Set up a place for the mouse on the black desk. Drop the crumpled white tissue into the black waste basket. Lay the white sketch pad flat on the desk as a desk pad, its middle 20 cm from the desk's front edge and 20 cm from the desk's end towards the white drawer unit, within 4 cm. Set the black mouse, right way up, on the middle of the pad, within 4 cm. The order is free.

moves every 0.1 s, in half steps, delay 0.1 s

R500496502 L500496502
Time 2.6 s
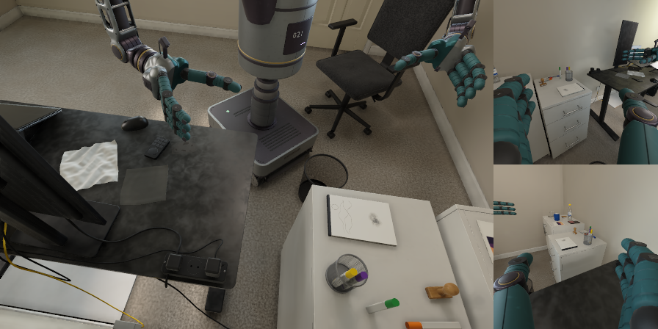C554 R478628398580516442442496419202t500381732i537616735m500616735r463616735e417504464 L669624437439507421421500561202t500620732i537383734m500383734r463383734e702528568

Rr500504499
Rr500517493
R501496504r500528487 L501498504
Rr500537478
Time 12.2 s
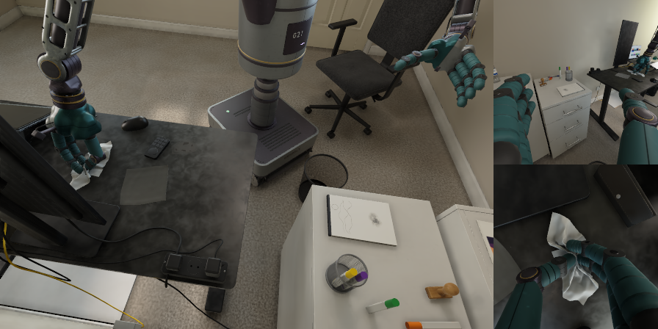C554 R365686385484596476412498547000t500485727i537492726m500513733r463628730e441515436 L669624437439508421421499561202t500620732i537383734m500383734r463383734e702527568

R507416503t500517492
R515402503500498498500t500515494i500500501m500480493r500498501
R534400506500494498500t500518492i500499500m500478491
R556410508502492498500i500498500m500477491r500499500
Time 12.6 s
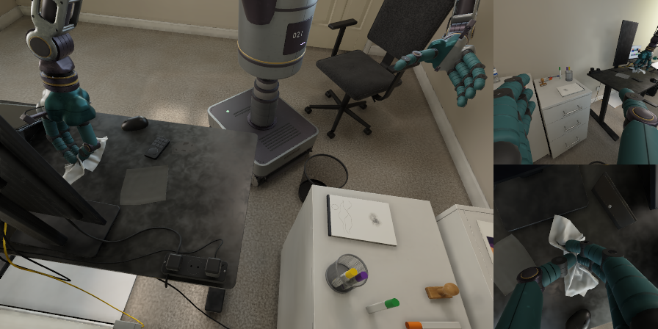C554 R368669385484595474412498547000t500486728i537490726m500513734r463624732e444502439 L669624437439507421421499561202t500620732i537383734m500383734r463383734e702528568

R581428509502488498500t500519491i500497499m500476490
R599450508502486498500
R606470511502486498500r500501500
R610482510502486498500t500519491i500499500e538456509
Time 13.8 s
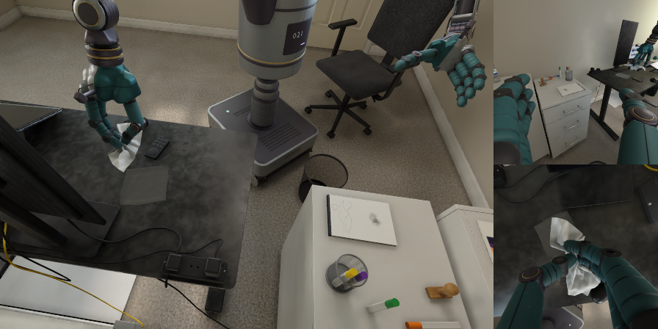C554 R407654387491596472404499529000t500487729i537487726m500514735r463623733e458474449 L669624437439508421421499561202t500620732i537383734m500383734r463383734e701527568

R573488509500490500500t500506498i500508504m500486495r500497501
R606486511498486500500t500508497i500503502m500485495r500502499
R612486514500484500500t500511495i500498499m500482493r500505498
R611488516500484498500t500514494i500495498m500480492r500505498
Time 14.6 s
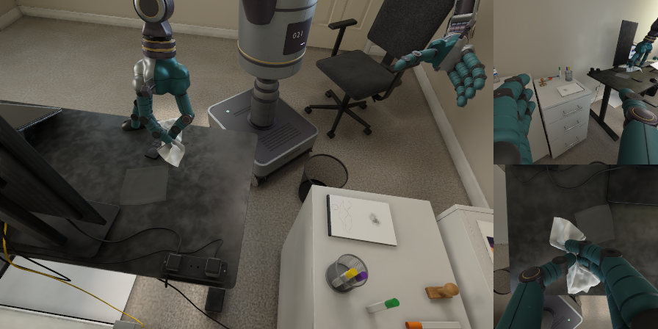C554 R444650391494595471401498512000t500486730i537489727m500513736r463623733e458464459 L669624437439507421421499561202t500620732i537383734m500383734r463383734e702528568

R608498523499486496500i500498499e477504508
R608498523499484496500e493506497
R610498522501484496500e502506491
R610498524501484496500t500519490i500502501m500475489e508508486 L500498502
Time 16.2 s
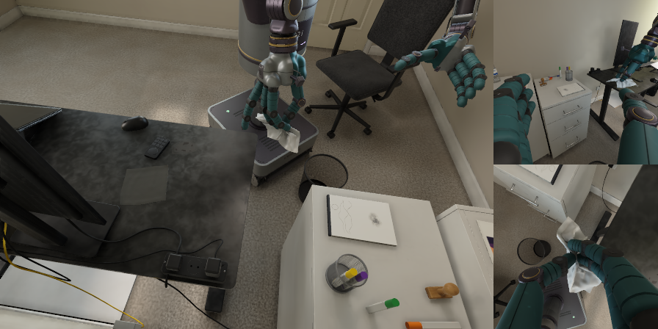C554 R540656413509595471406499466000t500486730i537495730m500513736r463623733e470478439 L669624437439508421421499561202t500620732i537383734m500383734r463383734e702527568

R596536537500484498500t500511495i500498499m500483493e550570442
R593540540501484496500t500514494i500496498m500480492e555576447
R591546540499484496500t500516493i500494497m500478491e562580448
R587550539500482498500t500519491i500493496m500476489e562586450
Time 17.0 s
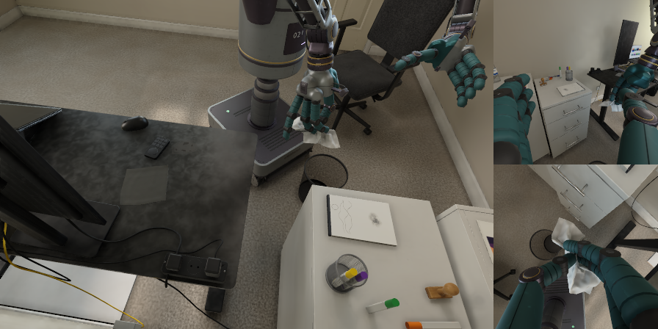C554 R579679428516595475417499444000t500487730i537485725m500513736r463624733e497510417 L669624437439508421421499561202t500620732i537383734m500383734r463383734e702527568

R567572541500484498500m500472487e559600479
R564576539499484496500
R562578539499484496500
R562578537500486498500
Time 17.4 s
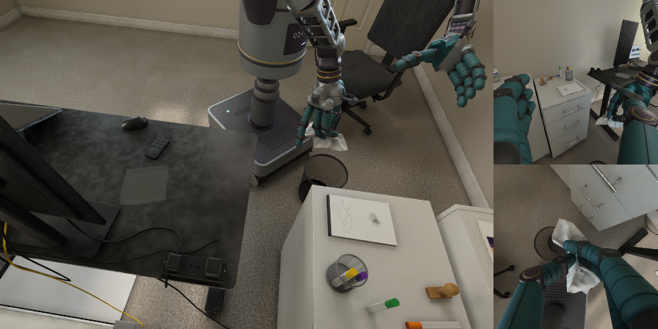C554 R594695436519595476424499435000t500487730i537485725m500514736r463624733e512530413 L670624437439508421421499561202t500620732i537383734m500383734r463383734e702527568

R560578538500486498500
R560578538502484498500e554588508
R558578538501484496500
R556580536499486496500t500522489
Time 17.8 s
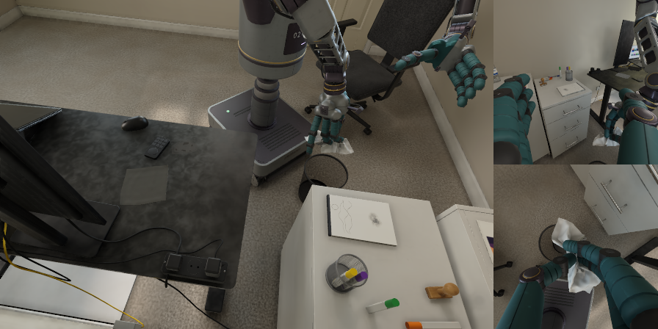C554 R608713445521595479431499427000t500487730i537485725m500514736r463624733e528549414 L670624437439507421421499561202t500620732i537383734m500383734r463383734e702527568

R553582535500486498500
R553584535500484498500
R551584533499484496500e544582528
R544588530499486496500e536586532
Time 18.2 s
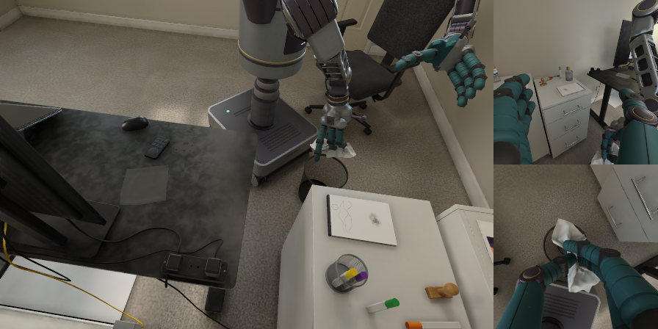C554 R621733452523595481440499420000t500487730i537485725m500514736r463624733e542566419 L670624438439507421421499561202t500620732i537383734m500383734r463383734e702527568

R538592528502486498500e533584535
R529596523502488498500e527584538
R519602517499492496500
R512600510499494496500
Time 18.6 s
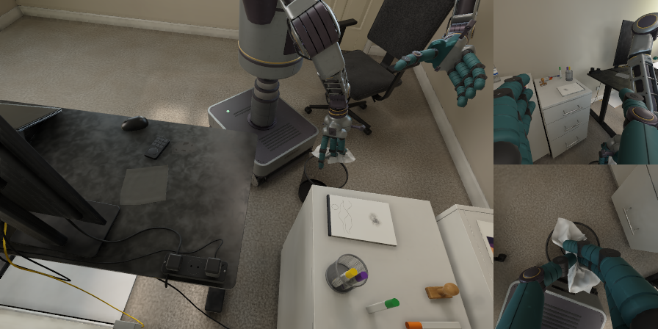C554 R629754458525596484448499415000t500487730i537485725m500514736r463624733e551583427 L670624438439508421421499561202t500620732i537383734m500383734r463383734e702527568

R505598505
R500586500
R498570498
R495542497
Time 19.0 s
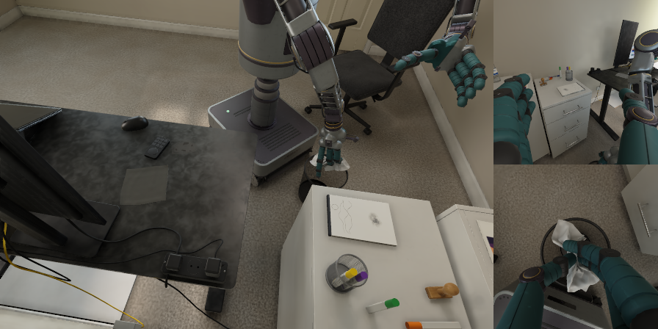C554 R631775460526595485450500414000t500487730i537485725m500514736r463624733e555600436 L670624438439508421421499561202t500620732i537383734m500383734r463383734e702527568

R495516497
R497500496500500498500
R497496496t500519490i500502501m500474488
Rt500515493i500505503m500478491r500496502
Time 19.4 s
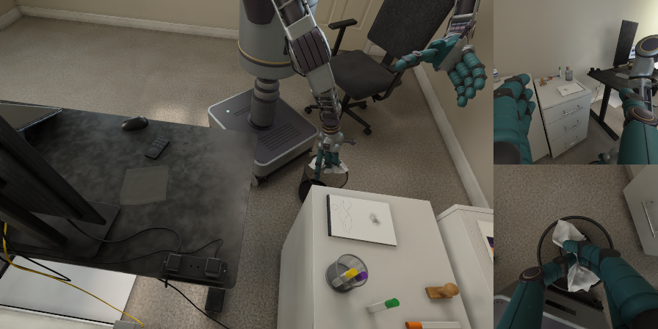C554 R631779460527595484450500414000t500487730i537485725m500514736r463624733e555605439 L670624438439507421421499561202t500620732i537383734m500383734r463383734e702527568

Rt500510496i500509505m500482493r500492503
Rt500507497i500509505m500484494r500496502
R498494498i500506503r500501499
Rr500504498
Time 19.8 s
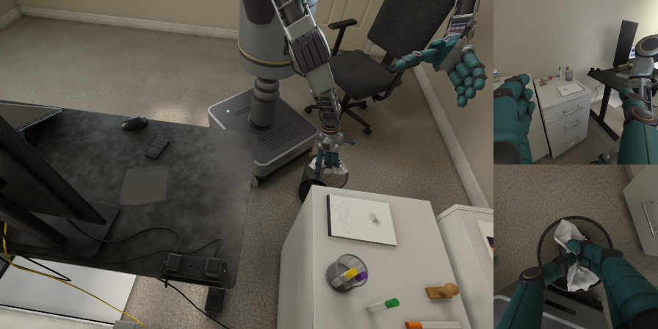C554 R631779459527595484450500414000t500486730i537494730m500514736r463618735e554605439 L670624438439507421421499561202t500620732i537383734m500383734r463383734e702527568

Ri500501500r500504498
Rr500503499
hold
hold
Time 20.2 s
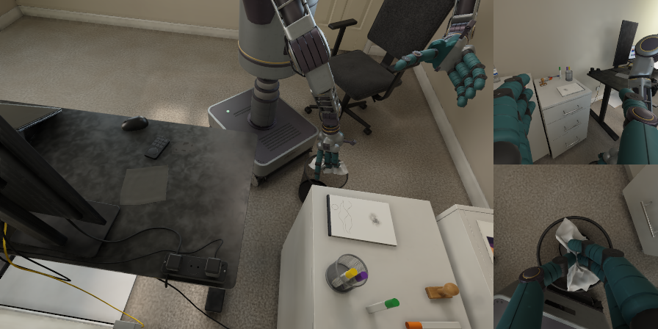C554 R631779459527595484450500414000t500486730i537495730m500514736r463623733e554604438 L670624438439507421421499561202t500620732i537383734m500383734r463383734e702527568

Rt500499501i500510504m500494498r500502499
Rt500462509i500544512m500524505r500509494
Rt500414505i500599508m500582501r500517489
Rt500385487i500619490m500620485r500512491
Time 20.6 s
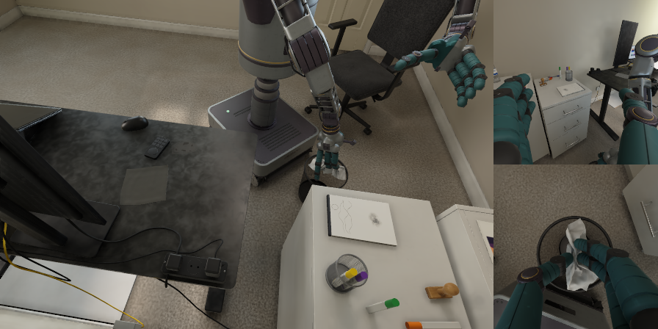C554 R631779459527595484450500414027t500469736i537521739m500525739r463628730e554604438 L670624438439507421421499561202t500620732i537383734m500383734r463383734e702527568

Rt500404476i500595480m500598479r500516488
Rt500445478i500554480r500512491
Rt500469482i500526488m500523488r500509493
Ri500518489m500514491
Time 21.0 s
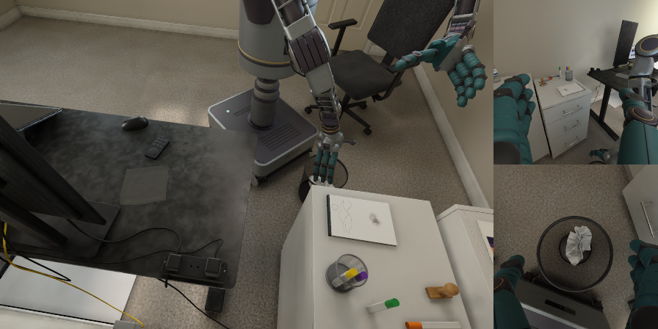C554 R631779459527595484450500414202t500364719i537634724m500637722r463646717e554604438 L670624438439507421421499561202t500620732i537383734m500383734r463383734e702527568

hold
Rt500496496i500507495
Rt500497497
hold
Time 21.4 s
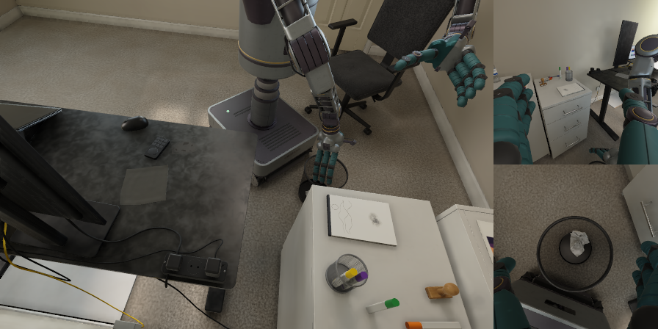C554 R631779459527595484450500414202t500353711i537648715m500648715r463648715e554604438 L670624438439507421421499561202t500620732i537383734m500383734r463383734e702527568

hold
hold
hold
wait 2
R490472492500504500500t500503504i500496502m500496502r500496502
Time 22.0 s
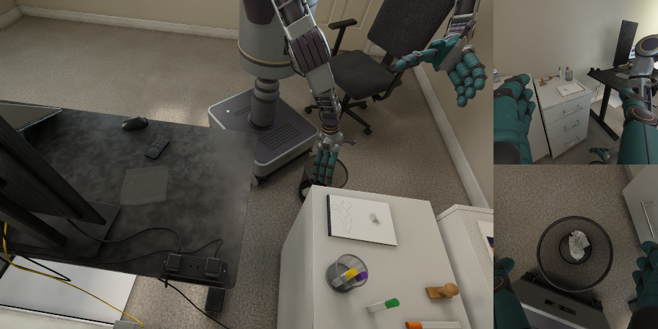C554 R631779459527595484450500414202t500351709i537648715m500648715r463648715e554604438 L670624438439507421421499561202t500620732i537383734m500383734r463383734e702527568

R483444483498510500500t500509508i500490505m500490505r500490505e476470470
R477424474498514498500t500513512i500487508m500487508r500487508e470456461
R473416473498516500500t500514511i500488508m500488508r500488508e470446459
R471406467498516500500t500506505i500493505m500493505r500493505
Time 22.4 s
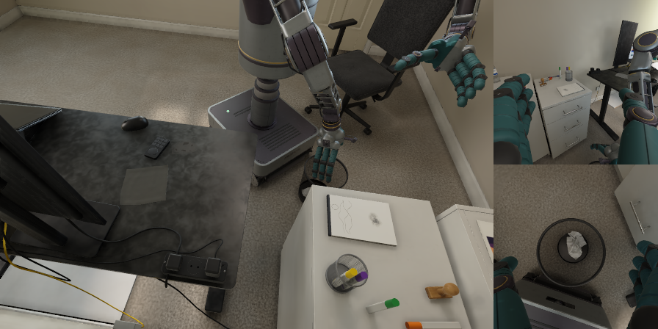C554 R628769456526595481444499417202t500357716i537639719m500639719r463639719e549599433 L670624438439507421421499562202t500620732i537383734m500383734r463383734e702527568

R469400467498518500500t500506504i500494504m500494504r500494504
R469398465496520501500t500503502i500498501m500499501r500499501
R469400465496518503500t500511505i500495502m500495502r500495502
R469400465496518503500t500501500i500501500m500499500r500499500e472432471
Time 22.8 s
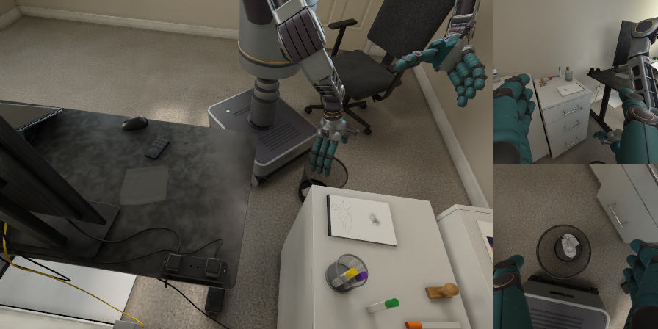C554 R621748449524594476433498425202t500366722i537631725m500631725r463631725e541584423 L670624438439507421421499562202t500620732i537383734m500383734r463383734e702527568

R469400465496518501500t500507503i500497502m500496502r500496502
R467400465496520501500t500512505i500493503m500493503r500493503
R469400465496520501500t500518507i500489504m500490504r500491504
R469400465496520503500t500514506m500493503e474422480
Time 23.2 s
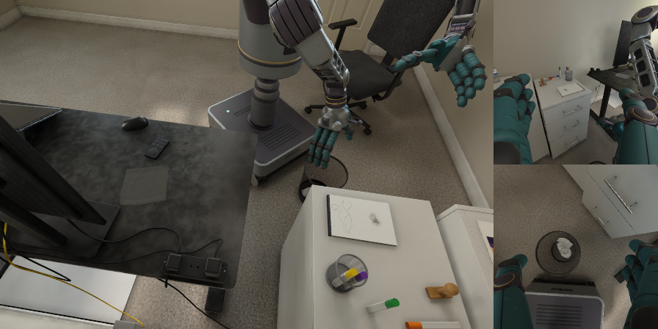C554 R615727441520593471424496435202t500374726i537628727m500627727r463627727e533569417 L670624438439507421421499562202t500620732i537383734m500383734r463383734e702527568

R469400463496518503500i500497502e473426485
R470400457496520503500e473426489
R471404453496520503500t500481493i500509497m500509497r500509497
R474406446496520503500
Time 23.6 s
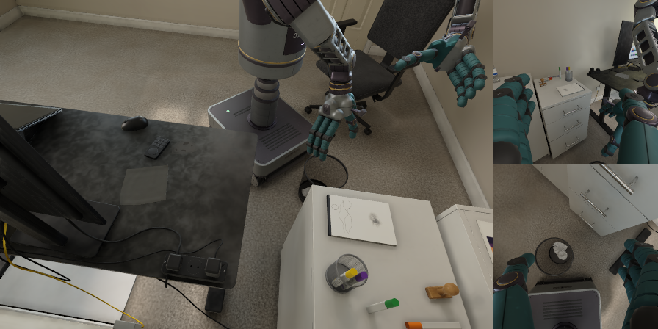C554 R608706433516593467415495447202t500387732i537621730m500620730r463621730e526553413 L670624438439507421421499562202t500620732i537383734m500383734r463383734e702528568

R477410439496522501500t500484493m500508497
R477414431496524501500i500503499e474430501
R480420424494522503500e476440502
R485426417494522503500
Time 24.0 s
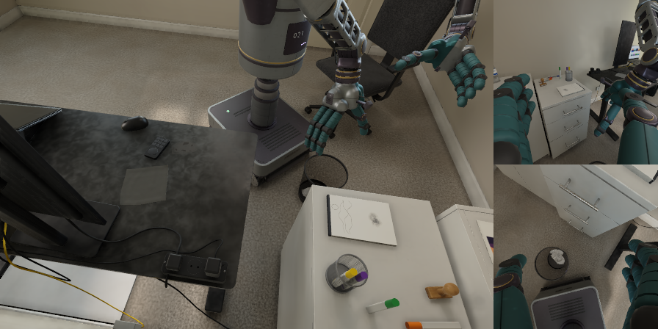C554 R603687421510592463408495462202t500369725i537629727m500629727r463629727e518536413 L670624438439507421421499562202t500620732i537383734m500383734r463383734e702527568

R488432413494522501500
R491440406496522501500
R494450399496522501500e491474504
R499460396494522501500e502492502
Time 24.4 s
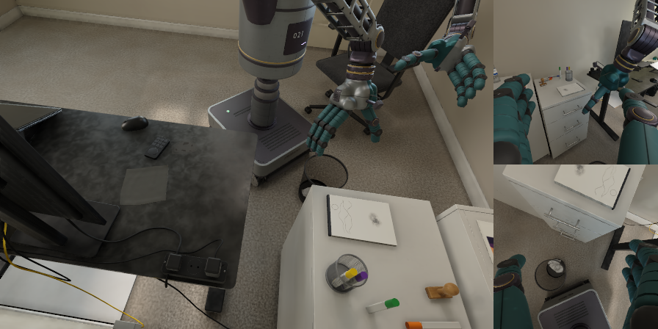C554 R600673402503591459403493477202t500368724i537630727m500630727r463629727e514524414 L670624437439507421421499561202t500620732i537383734m500383734r463383734e702527568

R501468396494520501500e508500501
R503474394494520501500e514508499
R505478393494518499500e518514499
R507482393494518499500e522520498
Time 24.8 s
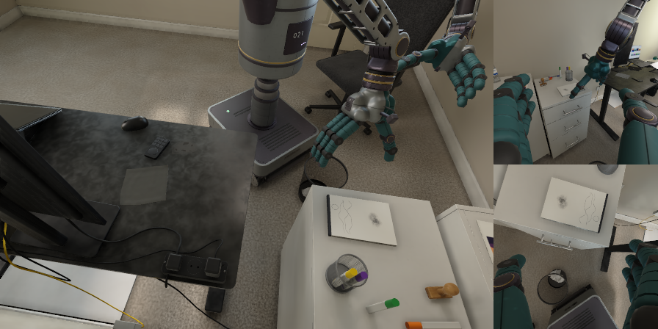C554 R600667379495590458401491494202t500368724i537630727m500630727r463629727e514522414 L669624437439507421421499561202t500620732i537383734m500383734r463383734e702527568

R507482393494518499500e524524498
R509482393491518498500e526530497
R507484395491518498500
R506494399492516499500
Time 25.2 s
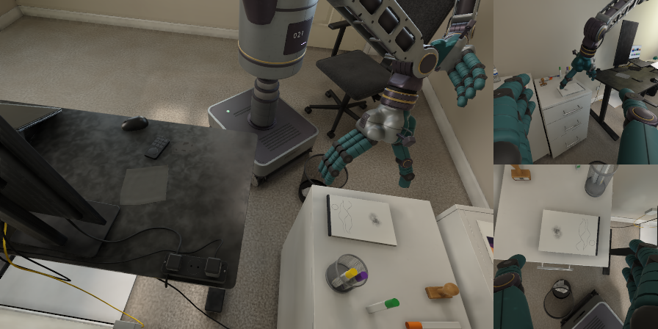C554 R601664356489590457401491508202t500368724i537630727m500630727r463629727e518526414 L669624437439508421421499561202t500620732i537383734m500383734r463383734e702527568

R506510411492514499500
R504532444
R500546478493502497500
R499532496
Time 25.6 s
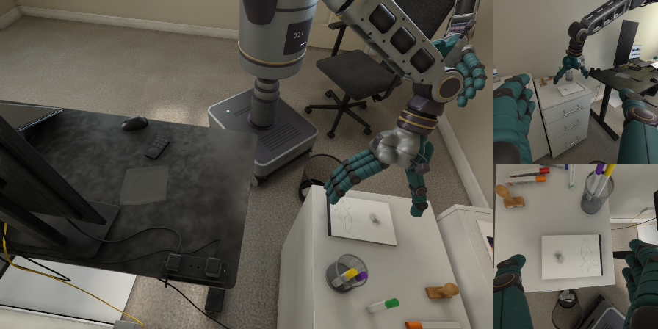C554 R602666338483589458402490519202t500368724i537630727m500630727r463629727e527535414 L670624437439508421421499561202t500620732i537383734m500383734r463383734e702527568

hold
R499498504
hold
hold
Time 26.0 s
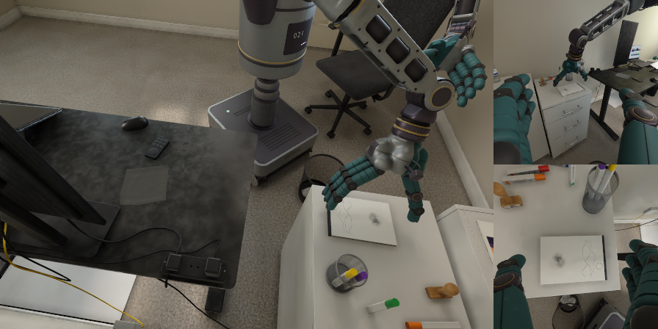C554 R602671337484588456402492519202t500368724i537630727m500630727r463629727e527537414 L669624438439507421421499561202t500620732i537383734m500383734r463383734e702527568

hold
R501496504
hold
hold
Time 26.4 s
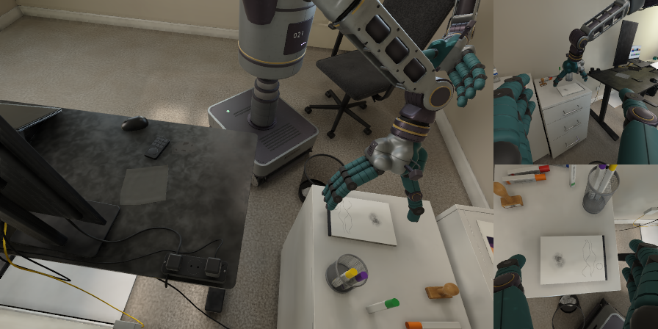C554 R602671337484588455402492519202t500368724i537630727m500630727r463629727e527537414 L669624437439507421421499561202t500620732i537383734m500383734r463383734e702527568

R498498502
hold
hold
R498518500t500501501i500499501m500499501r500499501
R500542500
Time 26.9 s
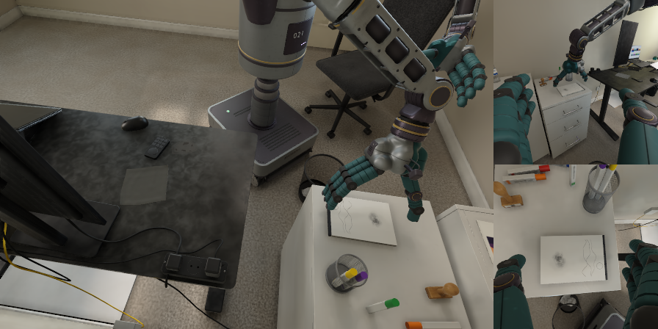C554 R602671337484588455402492519202t500368724i537630727m500630727r463629727e527537414 L669624437439507421421499561202t500620732i537383734m500383734r463383734e702527568

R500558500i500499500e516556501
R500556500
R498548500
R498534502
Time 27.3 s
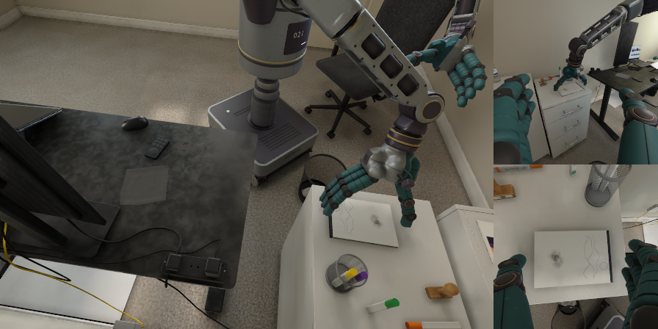C554 R603682337484588456402492519202t500368725i537629727m500629727r463629728e530546414 L670624437439507421421499561202t500620732i537383734m500383734r463383734e702527568

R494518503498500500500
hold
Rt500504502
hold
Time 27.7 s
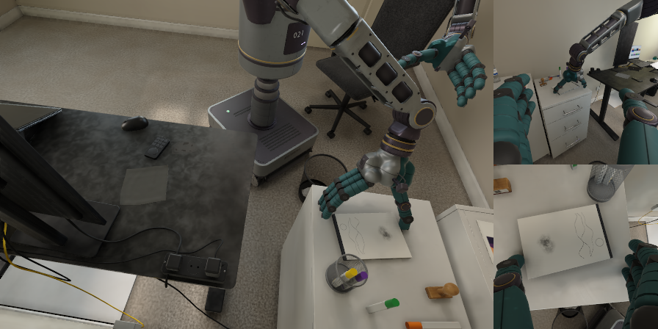C554 R603687337485588455402493520202t500366723i537629727m500629727r463629727e530549414 L670624438439507421421499561202t500620732i537383734m500383734r463383734e702527568

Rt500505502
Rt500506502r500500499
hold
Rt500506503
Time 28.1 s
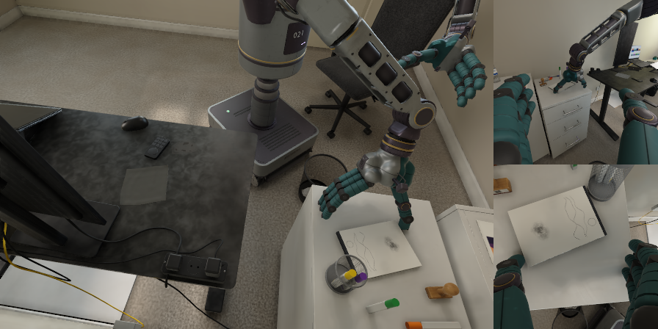C554 R603687337485588455402493519202t500367723i537629727m500629727r463629727e530549414 L669624438439507421421499561202t500620732i537383734m500383734r463383734e702527568

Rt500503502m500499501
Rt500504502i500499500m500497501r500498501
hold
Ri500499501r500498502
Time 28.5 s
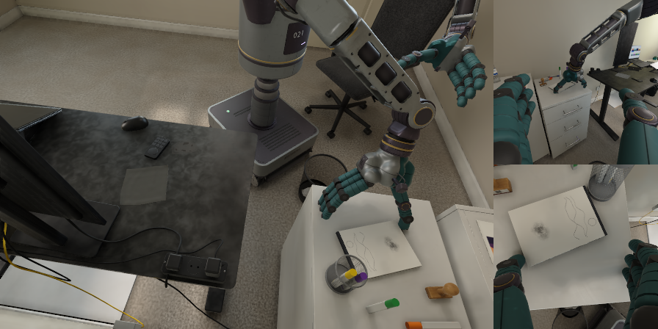C554 R603687337485588455402494519202t500367724i537628727m500628728r463629726e530549414 L669624437439507421421499561202t500620732i537383734m500383734r463383734e702527568

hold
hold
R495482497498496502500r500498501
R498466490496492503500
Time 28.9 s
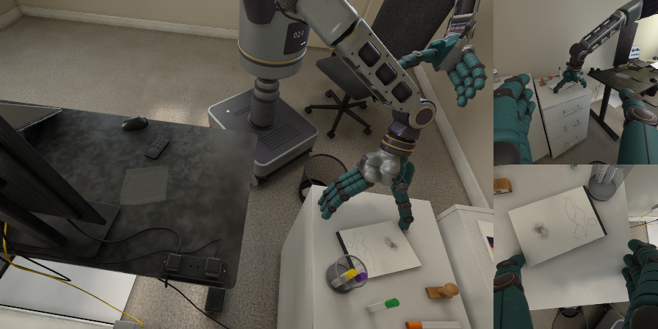C554 R603687337485588455402493519202t500368724i537628728m500626729r463629728e530549414 L670624438439507421421499561202t500620732i537383734m500383734r463383734e702527568

R503466481494484503500t500499500i500501499m500503498r500501499
R507480474492476501500t500498500m500503499
R508492466488470500500
R508496464486468501500i500501500 L498496500
